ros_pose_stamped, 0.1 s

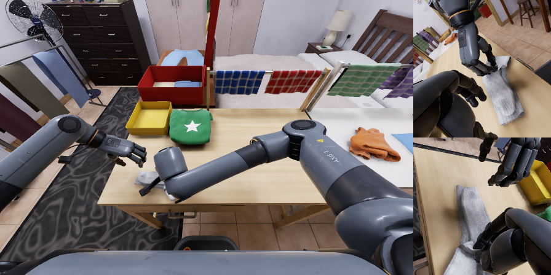R 347 141 814, -18 -15 -97, 76 61 -24, 0, tips 17 43 121, 24 57 124, 6 58 124, -13 53 121. L 409 295 855, 0 -6 -100, -1 100 -6, 56, tips 17 -10 124, 27 -82 124, 6 -83 125, -16 -83 121. Base. Head 0 50. Camera 127 0 1350, 64 0 -77, 0 -100 0
right_pose: {position: {x: 0.3473, y: 0.1414, z: 0.8140}, orientation: {x: -0.430, y: -0.895, z: 0.108, w: 0.049}}
right_gripper: {position: 0.0000}
right_thumb: {thumb_x: 0.0171, thumb_y: 0.0431, thumb_z: 0.1211}
right_index: {index_x: 0.0244, index_y: 0.0570, index_z: 0.1242}
right_middle: {middle_x: 0.0056, middle_y: 0.0576, middle_z: 0.1239}
right_ring: {ring_x: -0.0131, ring_y: 0.0530, ring_z: 0.1209}
left_pose: {position: {x: 0.4095, y: 0.2954, z: 0.8549}, orientation: {x: -0.006, y: 1.000, z: -0.030, w: 0.001}}
left_gripper: {position: 0.0558}
left_thumb: {thumb_x: 0.0169, thumb_y: -0.0102, thumb_z: 0.1235}
left_index: {index_x: 0.0268, index_y: -0.0822, index_z: 0.1244}
left_middle: {middle_x: 0.0056, middle_y: -0.0827, middle_z: 0.1245}
left_ring: {ring_x: -0.0158, ring_y: -0.0832, ring_z: 0.1206}
base: {forward: 0.0000, left: 0.0000, turn_left: 0.000}
head: {pan: -0.001, tilt: 0.872}

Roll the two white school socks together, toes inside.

right_pose: {position: {x: 0.3460, y: 0.1396, z: 0.8293}, orientation: {x: -0.431, y: -0.897, z: 0.094, w: 0.040}}
right_thumb: {thumb_x: 0.0212, thumb_y: 0.0688, thumb_z: 0.1075}
right_index: {index_x: 0.0225, index_y: 0.0385, index_z: 0.1160}
right_middle: {middle_x: 0.0056, middle_y: 0.0486, middle_z: 0.1198}
right_ring: {ring_x: -0.0132, ring_y: 0.0528, ring_z: 0.1209}
left_pose: {position: {x: 0.4093, y: 0.2953, z: 0.8550}, orientation: {x: -0.006, y: 1.000, z: -0.030, w: 0.001}}
left_thumb: {thumb_x: 0.0169, thumb_y: -0.0105, thumb_z: 0.1235}
left_index: {index_x: 0.0272, index_y: -0.0817, index_z: 0.1244}
left_middle: {middle_x: 0.0056, middle_y: -0.0830, middle_z: 0.1246}
left_ring: {ring_x: -0.0163, ring_y: -0.0833, ring_z: 0.1206}
base: {forward: 0.0000, left: 0.0001, turn_left: 0.000}
